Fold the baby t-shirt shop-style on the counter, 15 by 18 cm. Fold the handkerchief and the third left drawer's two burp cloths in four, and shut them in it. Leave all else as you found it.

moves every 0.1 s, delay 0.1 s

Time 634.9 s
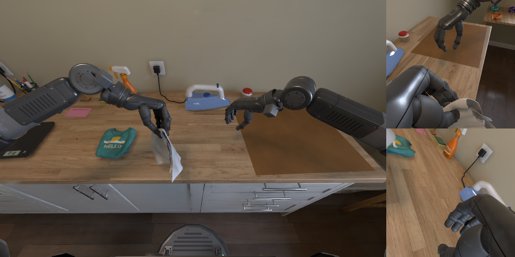C548 R537599344482598503433485573028t515525624i521568625m504568625r487569622l472571609e623563276 L473582322536581454423498436000t513464624i523449625m504449626r488452622l472451609e375561284 E500548

R510504482511512502500e517497469 L485498501500490500500
R509506481510512502500 L486499501500489500500
R508506481510513503500 L486499502500489500500
R507506481511513503500 L486498502500490500500
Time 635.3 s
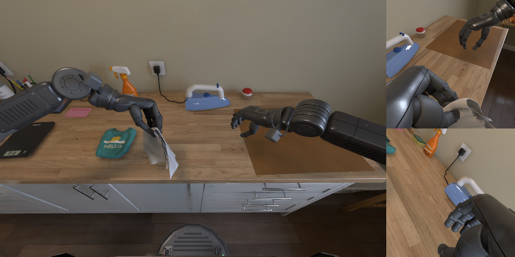C548 R541601338481596521447472580028t515525624i521568625m504568625r487569622l472571609e628562264 L468582323543581460434498425000t513464624i523449625m504449626r488453622l472451609e371560277 E500548

R506506481510512502500 L486499502500491500500
R505505483509510501500 L488499502500492500500
R503504487507508501500 L491499502500493500500
R502503490506506501500 L494499501500495501500
